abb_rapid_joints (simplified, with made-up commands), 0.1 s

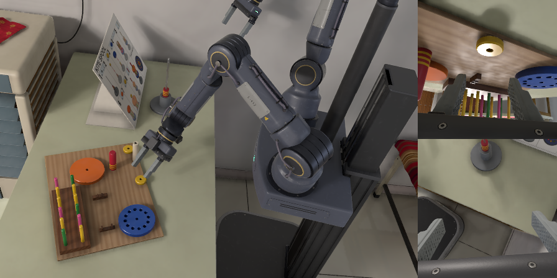R joints 15 -3 -27 106 14 60 -89, 356 -412 322, 37 30 -88, 62 -78 0, 110. L joints -32 68 -19 98 -79 47 -33, 532 168 70, 41 59 -70, -82 57 0, 53. Torso joints 564. Base. Camera 285 1048 1100, 4 -73 -69, -97 -18 14
T_ROB_R: MoveAbsJ [14.7,-3.2,-26.9,105.7,13.9,60.5,-89.4], v10, fine, tool0;
T_ROB_R: g_MoveTo 110.0;
T_ROB_L: MoveAbsJ [-31.9,67.8,-19.2,97.9,-78.5,46.6,-32.9], v10, fine, tool0;
T_ROB_L: g_MoveTo 53.0;
Set_torso [563.6];
Set_base [0.0,0.0,0.0];

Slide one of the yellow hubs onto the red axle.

T_ROB_L: MoveAbsJ [-31.9,68.3,-19.2,97.8,-78.9,46.3,-32.4], v20, fine, tool0;
Set_base [0.0,-0.1,0.0];
